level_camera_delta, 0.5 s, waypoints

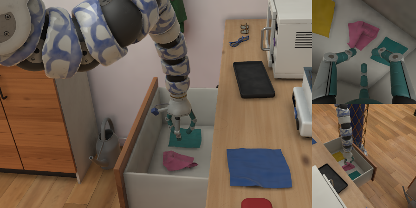R 26 793 1135, 0 100 0, 22 0 98, 44, tips 0 -30 147, 26 15 147, -26 15 147. Camera 1557, -4 50 86, 100 8 0

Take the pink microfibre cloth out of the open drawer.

R489563492500508499501t500500500i500500500m500500500
